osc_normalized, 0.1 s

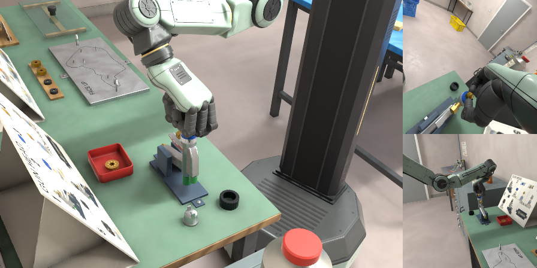R 696 11 169, 0 0 -100, -3 100 0, 8, tips 22 34 129, 24 71 131, 8 52 89, -13 48 80. Base. Camera 1302 503 747, -64 -48 -60, -63 77 5

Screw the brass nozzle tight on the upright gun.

[0.000, 0.000, 0.000, -0.001, 0.000, -0.144, 0.94, 0.007, 0.020, -0.006, 0.007, -0.020, -0.011, 0.000, 0.000, -0.013, 0.000, 0.000, -0.019, 0.000, 0.000, 0.000]
